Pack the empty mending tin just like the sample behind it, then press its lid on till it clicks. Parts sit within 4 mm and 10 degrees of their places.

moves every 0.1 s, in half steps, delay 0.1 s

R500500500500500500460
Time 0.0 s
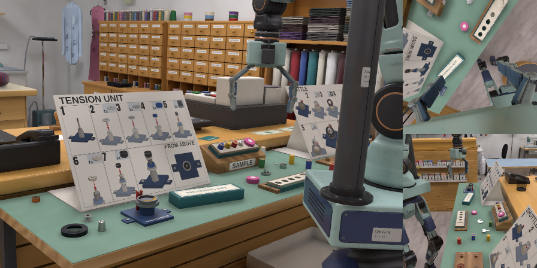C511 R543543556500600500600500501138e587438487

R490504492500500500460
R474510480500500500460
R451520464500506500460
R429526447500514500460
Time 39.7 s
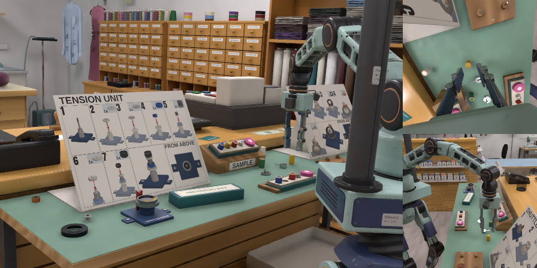C511 R588586655501600499568499427040e596491571

hold
hold
hold
hold
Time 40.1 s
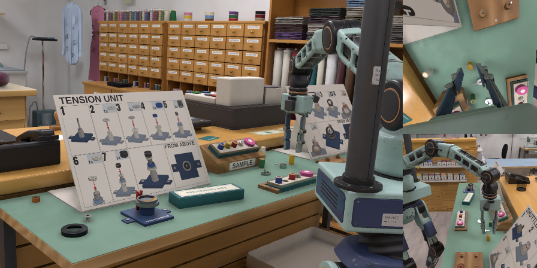C511 R588586655500600500568500427040e596491571

R500512500
R498524501
R498532501
R500528500
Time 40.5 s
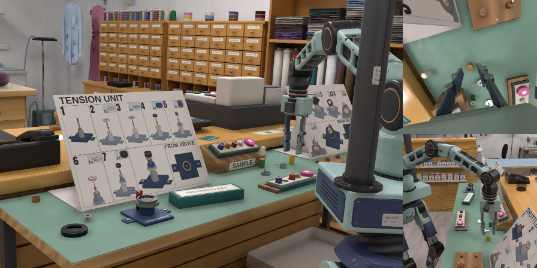C511 R588591655501600500568500427040e596493572

R500516500
hold
hold
R500500500500500500469
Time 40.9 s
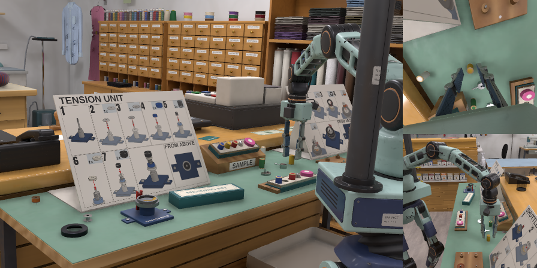C511 R588593655500600500568500427040e596493572

hold
hold
hold
hold
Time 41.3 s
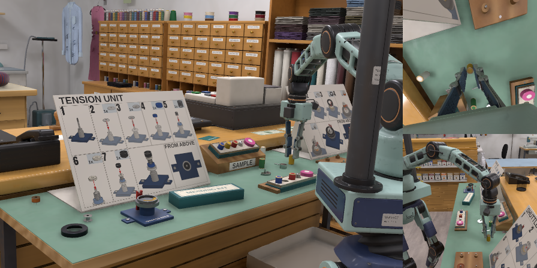C511 R588593655500600500568500427019e596493572

hold
hold
hold
R499478498
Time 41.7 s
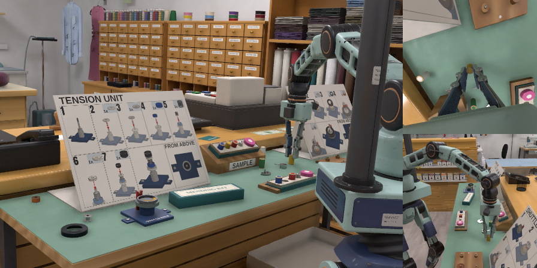C511 R588593655500600500568500427018e596493572

R498458492
R491444461
R482448428
R477462407
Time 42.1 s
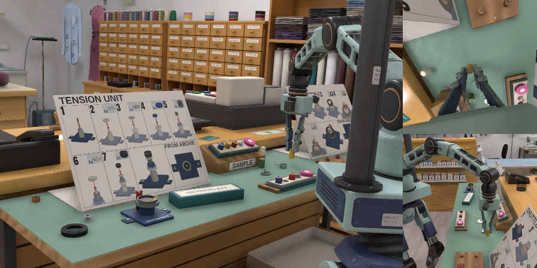C511 R586582647500600501568500427018e595479565

R474482397
R473496393
R472500391
R473500393
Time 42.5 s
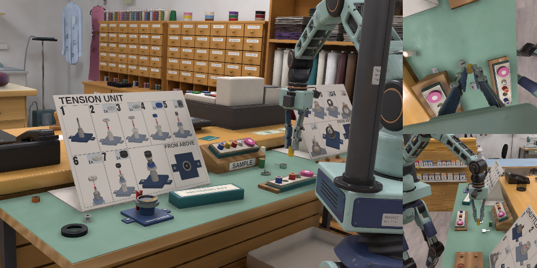C511 R580580624500600501568501426018e592462550

R473500393
R474500395
R474502395
R474508395
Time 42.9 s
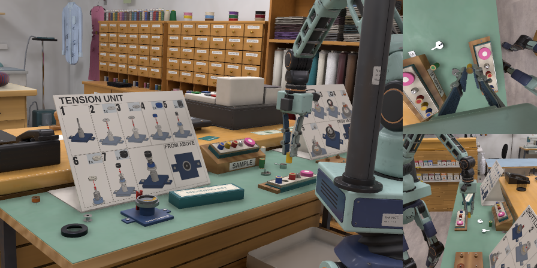C511 R574580601500600501568501426018e591451535

R476512403
R483520430
R489526459
R496522485
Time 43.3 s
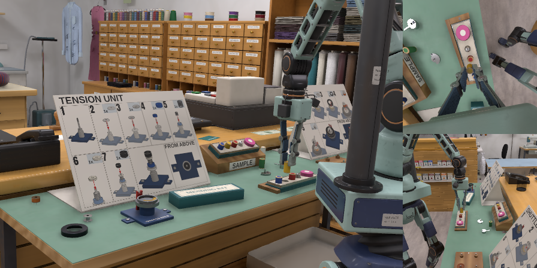C511 R570583585501600501568500426018e590448529

R499512496
R500504500
hold
hold
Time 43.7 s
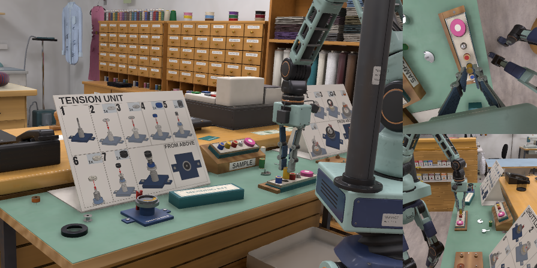C511 R570586584500600500568500426018e589449530

hold
R498504501
R498508501
R498510501
R498512501
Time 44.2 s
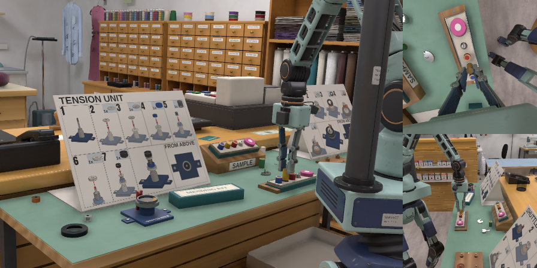C511 R569587584500600500568500426018e589449530

R500512500
R500510500
R500510500
R500512500
